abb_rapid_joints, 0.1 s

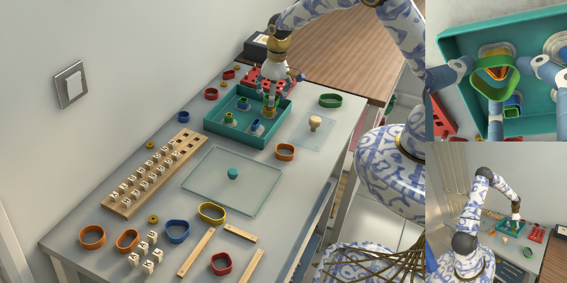R joints -18 37 -30 101 23 48 -71, 531 -34 70, 0 -1 -100, 65 76 0, 51, tips 0 -34 147, 28 17 147, -30 17 147. Torso joints 561. Base. Camera 129 1099 864, 37 -68 -64, -87 -49 2
MoveAbsJ [-18.3,36.7,-29.6,101.3,22.9,47.9,-71.1], vmax, fine, tool0;
g_MoveTo 50.9;
Set_thumb [0.0,-33.6,146.8];
Set_index [28.2,16.5,146.7];
Set_middle [-29.8,16.6,146.6];
Set_torso [560.8];
Set_base [0.0,0.0,0.0];

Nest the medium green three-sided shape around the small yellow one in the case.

MoveAbsJ [-18.4,36.7,-29.6,101.4,22.9,47.8,-71.0], vmax, fine, tool0;
g_MoveTo 35.9;
Set_thumb [0.0,-30.3,146.1];
Set_index [25.2,13.5,145.7];
Set_middle [-24.8,15.6,145.6];
Set_base [0.0,0.1,0.0];
